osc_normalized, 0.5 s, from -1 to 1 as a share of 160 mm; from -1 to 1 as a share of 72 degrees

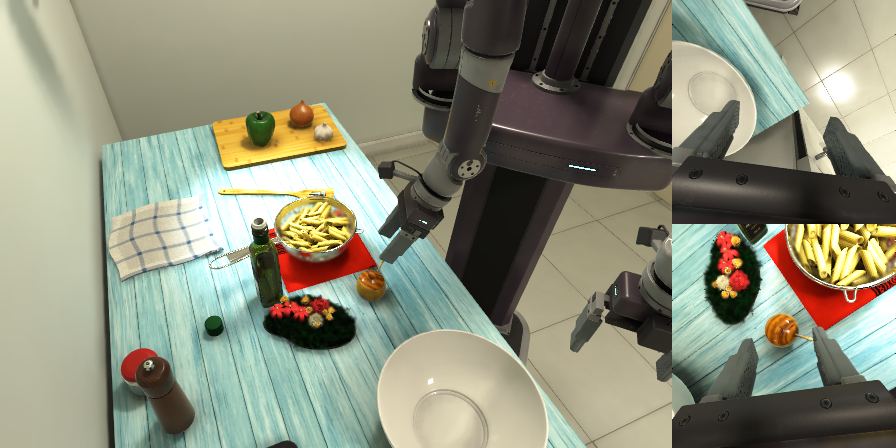R 285 -210 130, 22 -41 -88, -93 -36 -7, 62. L 444 154 227, 0 -1 -100, 0 100 -1, 94. Camera 878 -67 757, -66 -28 -69, -40 92 1

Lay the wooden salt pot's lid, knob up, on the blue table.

[0.066, -0.037, -0.185, -0.056, 0.029, 0.225, -0.32, 0.026, 0.180, 0.007, 0.000, 0.000, 0.000, -1.00]
